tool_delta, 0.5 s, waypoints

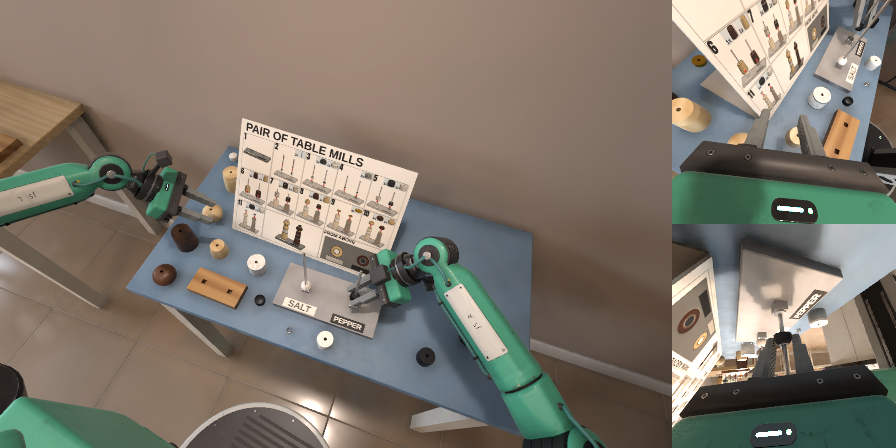R 73 727 279, -70 70 -13, 19 0 -98, 23. L -275 679 465, 74 67 2, 2 0 -100, 40. Base. Camera 806, 4 84 54, 100 -4 0

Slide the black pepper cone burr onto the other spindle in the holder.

R521500522500500500486 L500500500 B500500500
